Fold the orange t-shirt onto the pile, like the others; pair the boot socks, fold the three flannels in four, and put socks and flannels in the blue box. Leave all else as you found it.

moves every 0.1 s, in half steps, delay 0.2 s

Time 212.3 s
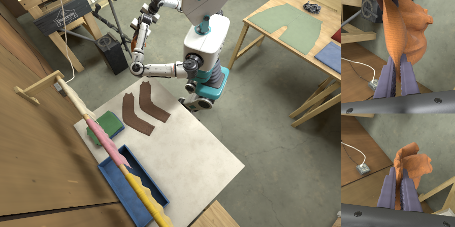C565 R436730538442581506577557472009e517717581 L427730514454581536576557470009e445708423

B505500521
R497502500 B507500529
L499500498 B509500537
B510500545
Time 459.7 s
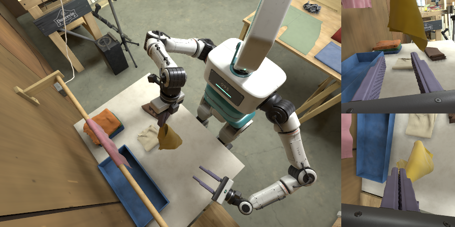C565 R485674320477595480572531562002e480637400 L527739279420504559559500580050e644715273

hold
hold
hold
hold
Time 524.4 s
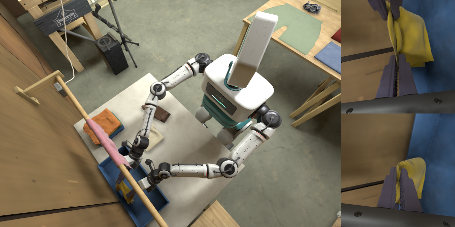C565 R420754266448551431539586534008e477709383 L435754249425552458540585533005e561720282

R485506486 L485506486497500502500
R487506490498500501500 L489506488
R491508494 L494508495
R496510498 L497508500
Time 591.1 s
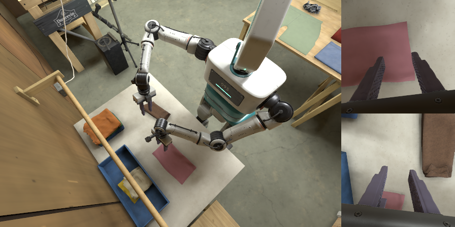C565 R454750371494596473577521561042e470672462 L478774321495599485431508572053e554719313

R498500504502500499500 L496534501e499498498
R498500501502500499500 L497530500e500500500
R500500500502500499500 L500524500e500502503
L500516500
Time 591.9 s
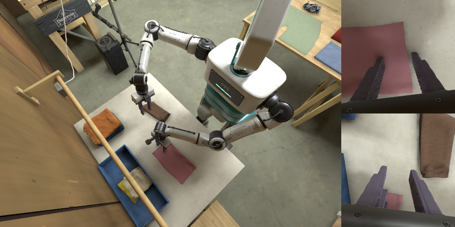C565 R453750372498597476577517562045e470672461 L476786322495599486430506571053e553718314

hold
hold
L500504500
hold
L500504500
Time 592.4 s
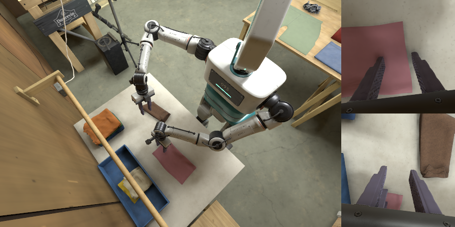C565 R454750372497597476577517562045e470672461 L476786322494599486430506571053e553717313

L500504497500500500495
L504506495
L505506494499500498489
L507506492
L508504491499500498484
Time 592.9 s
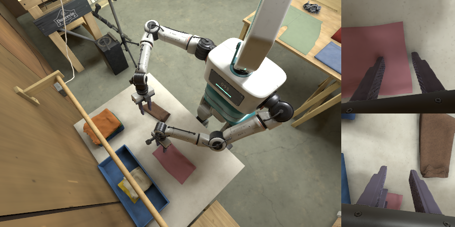C565 R454750372497597476577517562045e470672461 L476787322494599486430506571054e553718313

L509504488
L507504490499498498494
L507504492
L507506492499500498493
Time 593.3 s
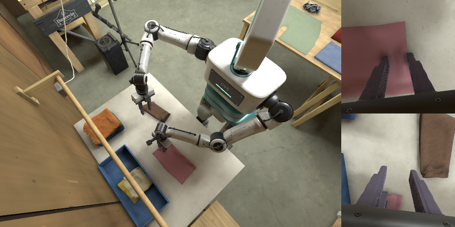C565 R454750372497597476577517562045e470672461 L477787321494599486430505571036e554719312

L508506491
L510506490499500498493
L510506490
L507506492499500498494
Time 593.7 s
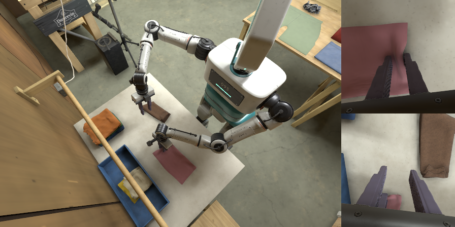C565 R454750372497597476577517562045e470672461 L478787320494599486430505571024e555719311

L505506494
L505508494500500500496
L507508492
L507506492499498498495
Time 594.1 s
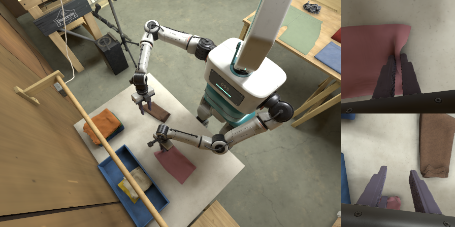C565 R454750372497597476577518562045e470672461 L479787318494599486430506571012e556720310

L507508492499498498495
L505508494
hold
hold
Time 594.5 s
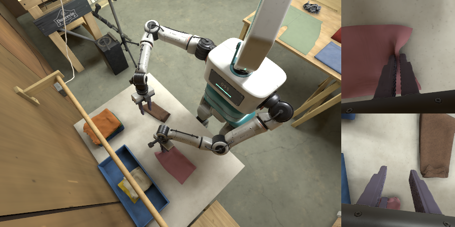C565 R454750372497597476577517562045e470672461 L480787318494599486430506571008e557720309

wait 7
L502496496
L507490492500500500500
L510482487506502505500
L517474482512504509500
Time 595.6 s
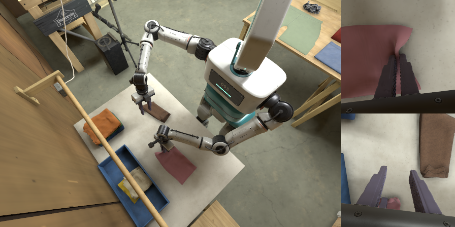C565 R454750372497597476577517562045e470672461 L480787317495599486430506571008e557720308

L522466479513504510500
L522460479512502513500
L522460476512502513500
L520464477513502510500
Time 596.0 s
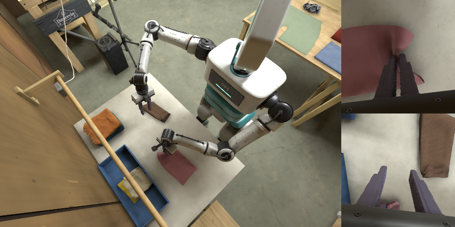C565 R454750372498597476577517562045e470672461 L484781313488599492431498572007e564724300

L512478486508502507500
L505494496
hold
hold
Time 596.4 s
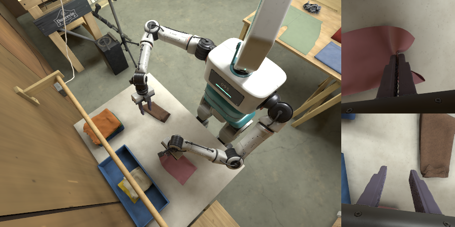C565 R454750372497597476577517562045e470672461 L488774309480598500433486573004e572726292

hold
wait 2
L498502501
hold
hold
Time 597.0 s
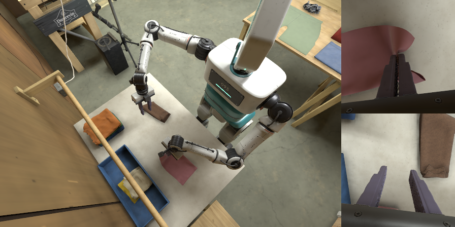C565 R454750372497597476577517562045e470672461 L488774309480598500433486573004e572726292

hold
L510480487509502508500
L520460477516502515500
L525460474520502517500
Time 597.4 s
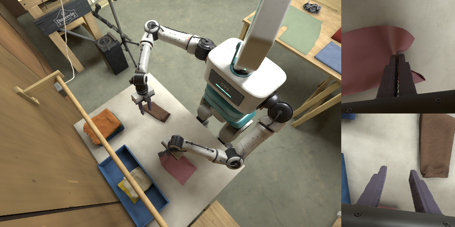C565 R453750372498597476577517562045e470672461 L488773309479598501433485573004e572726292

L525470476520504517500
L522474476518504517500
L522478476518504517500
L524482475518504517500
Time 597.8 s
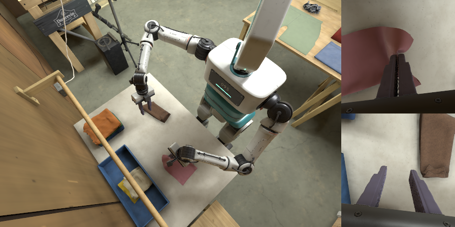C565 R453750372498597476577517562045e470672461 L493765304466593516438466571003e584729286

L524488475518504517500
L522496476519504518500
L522504476520504517500
L525508476519504516500
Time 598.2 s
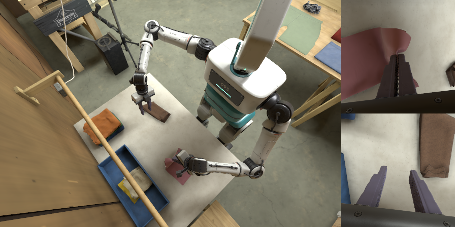C565 R454750372498597476577517562045e470672461 L498762298455585529446449567003e597731282

L525512476518502517500
L524518475518502517500
L522520476518504517500
L522520476518504517500
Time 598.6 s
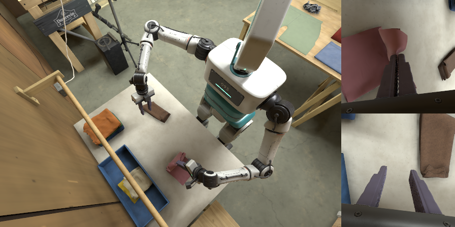C565 R453750372498597476577517562045e470672461 L503763294447575540454435560003e609734282

L522522476518504517500
L524524475518504517500
L524524475518502517500
L522526476518502517500
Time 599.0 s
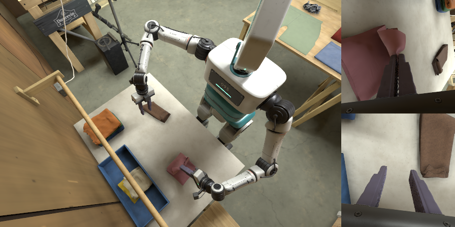C565 R454750372497597476577517562045e470672461 L509768288438559552466421551003e617737285

L522526476518504517500
L523528478518504517500
L522526479518504517500
L513516488510502510500
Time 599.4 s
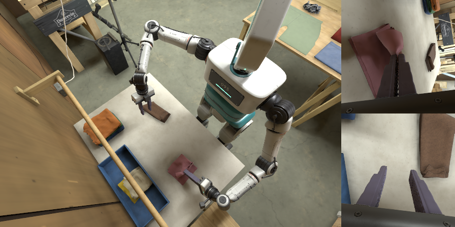C565 R454750372497597476577517562045e470672461 L514774282433543561479411539003e618739287

L504504495
hold
L500500500
hold
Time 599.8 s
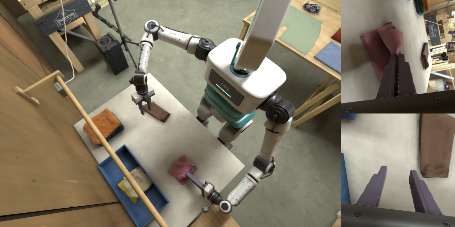C565 R454750372497597476577517562045e470672461 L516777280431534564485407534003e616739288

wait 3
L500500500500500500513
L500498500
hold
L500498500
L502498499
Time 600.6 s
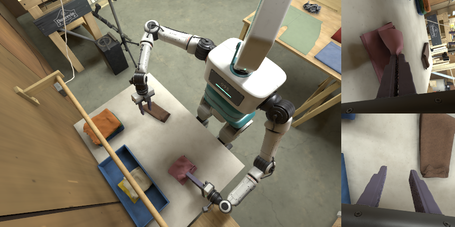C565 R454750372497597476577517562045e470672461 L516777280431535564485407534003e616739288

L504500495
L507500492
L510498490
L513498488
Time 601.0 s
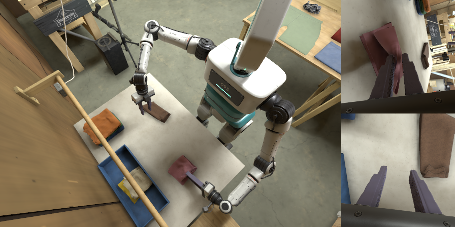C565 R454750372497597476577517562045e470672461 L517776279431535564485407534016e616739288

L515498484
L517498482
L517496482
L518496481
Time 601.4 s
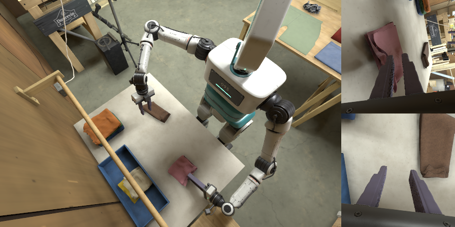C565 R454750372497597476577517562045e470672461 L519776277431535564485407534016e617738287

L518496481
L517498482
L517498482
L517498482
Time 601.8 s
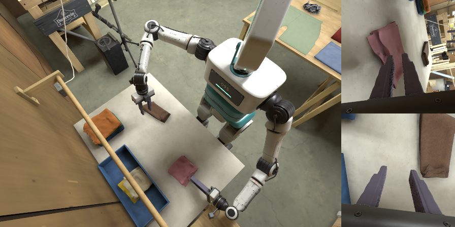C565 R454750372497597476577517562045e470672461 L523775273431535564485407534016e618737285

L514498485
L512498486
L510498490
L506500495
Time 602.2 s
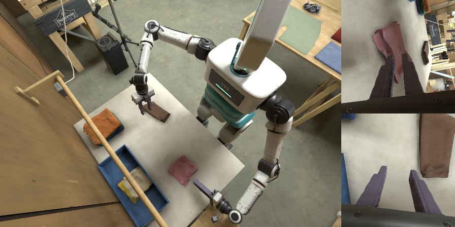C565 R454750372497597476577517562045e470672461 L526775269431535564485407534016e619736283

hold
hold
R504498495 L500498500496502501500
R510496487 L500494500493504500503
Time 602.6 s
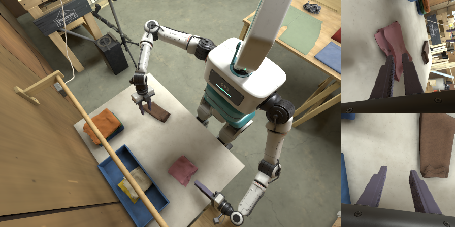C565 R454750372497597476577517562045e470672461 L528775268431535564485407534016e619735283

R519496476 L503486500488508501500
R529494466500500497500 L501480502483514500505
R535492457 L502476503477518500500
R539492451 L502474503474520502508
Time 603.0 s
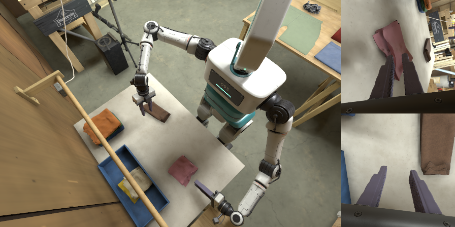C565 R456749369497597476577517562045e469671458 L528773268433538564486409539016e620734282

R542492449 L504474505474522502500e504478479
R542490449500500497500 L502474506473522500500
R540490450e489486446 L502474506473520500500
R540494450500498497503e491488447 L502474506474520502505
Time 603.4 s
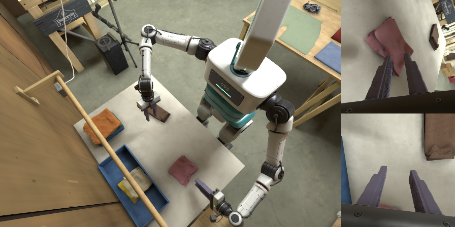C565 R464748359499597476577516562045e466670449 L529768268443550565494418557024e620730278

R541494452e493490448 L503476508476522501500
R540494453e496488448 L503476508474522502503
R540494453499500498500 L503478508474520502500
R539494451 L502478506474520502500
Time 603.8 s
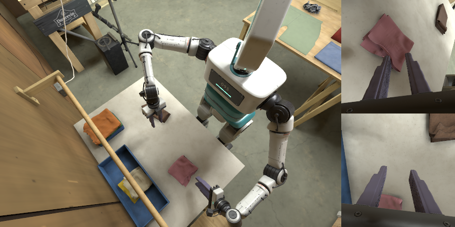C565 R473746348501597477577514563045e464667437 L529762270452562562505432573029e620726275

R539498451500500497500 L502480509474522499500
R540498453500498497500 L502480509473520500505
R540498453499496498500 L503480510474520502500
R538498454499494498500 L501480512474522502500
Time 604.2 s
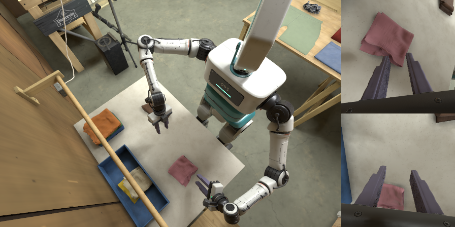C565 R482745337502597477577513562048e463666425 L530757272461574555518448583032e619723272

R538498454499494498500 L498482514474522499500
R538498454499494498500e512494446 L498482517476520501505
R538500454500494500500 L499482518474520502500
R538500454500494500500 L497484520474520502500
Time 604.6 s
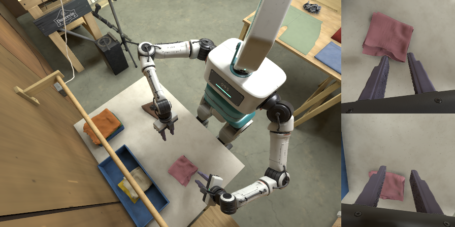C565 R490745327504597477575512565048e465666413 L530753274469584544532466588037e617720270

R537498455500494497500 L494484522474522502500
R535498457500494497500 L495484524473522500504e484482489
R537500455499494498500 L494484525473520500500e484480489
R538500457499494498503 L494486525476520501500e484478489
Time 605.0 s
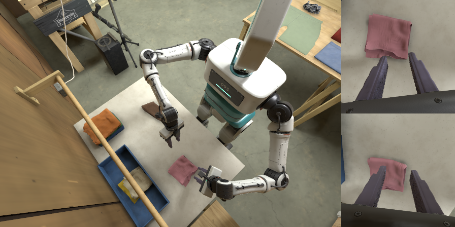C565 R499744317506597478572511569048e468666401 L529749278474591531546484587042e615718268

R535500459 L495488526478520501500e485474486
R531500465500496500500 L495488524478518501504e486472485
R526500471500496500500 L496490518483514500500e486480491
R518498477499496498500 L496494515486510501500
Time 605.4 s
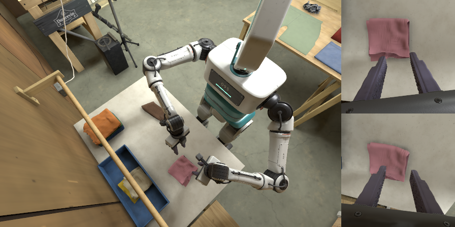C565 R506744309508597478569510571048e473667391 L528747283477596517558499582046e611713266

R511500484 L497496512490508500500
R508500491 L498498507e496490495
L500500503500502500500
hold
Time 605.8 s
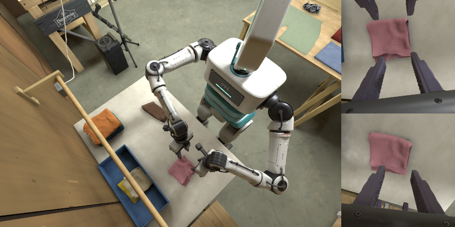C565 R511744302509597479567510573051e476668385 L527745287477597506566511575050e608710264

hold
hold
hold
R500504500 L500504500
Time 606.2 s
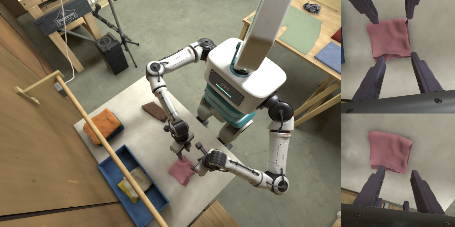C565 R512744302509597479567510573051e476668385 L527745288477597506567511574050e608709264

R500514500e502512499 L500514500e500514500
R500530500e502528499 L500530500e499530498
R499544498e502542499 L500542500e499542498
R499552498e502548499 L500550500e501548502
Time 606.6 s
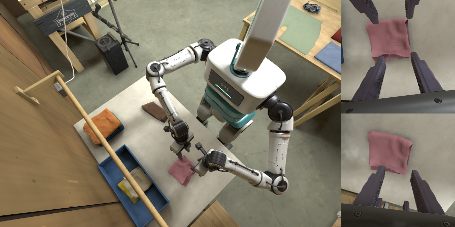C565 R511746302509597478567510573051e476669385 L527746288477597506566511574050e608710264

R500552500e499548498 L500552500e502548503
R501546502e500544500 L500546500e501542502
R500542500e500542500 L500542500e500540500
R500540500e500542500 L500542500e500540500
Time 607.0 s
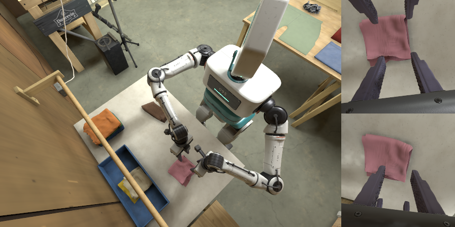C565 R511758302509597479567510573051e476679385 L527758288477597506566511574050e609720264

R500538500e500540500 L500538500e499538498
R500540500e500540500 L500540500e499540498
R499536498e500538500 L500536500e497542500
R500524500e500530500 L500524500e494534499
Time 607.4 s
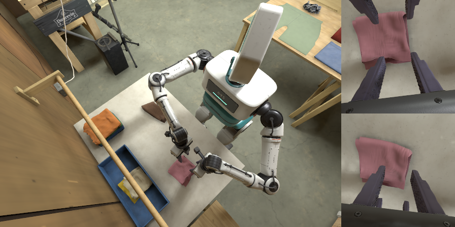C565 R512766302509597479567510573051e476688385 L527766288477597506566511574050e609729264

R500510500
hold
hold
L500504500
